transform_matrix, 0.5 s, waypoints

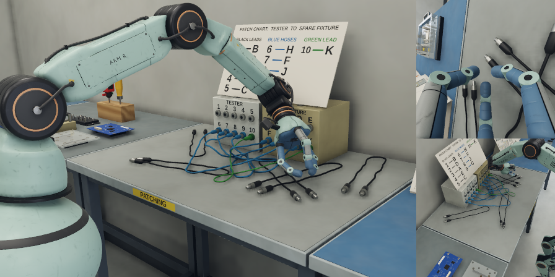R 506 -279 55, -40 -68 -62, 32 53 -79, 21, tips 0 -19 146, 16 9 146, -16 9 146. Base. Camera -370 -846 415, 67 69 -26, 71 -70 -4
matrix: -0.858 0.318 -0.402 0.506 0.513 0.526 -0.678 -0.279 -0.004 -0.788 -0.615 0.055; gripper: 0.021; thumb: 0.000 -0.019 0.146; index: 0.016 0.009 0.146; middle: -0.016 0.009 0.146
base: 0.000 0.000 0.000

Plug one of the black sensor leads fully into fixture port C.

matrix: -0.842 0.335 -0.423 0.488 0.540 0.517 -0.664 -0.302 -0.004 -0.788 -0.616 0.018; gripper: 0.025; thumb: 0.000 -0.020 0.146; index: 0.018 0.010 0.146; middle: -0.018 0.010 0.147
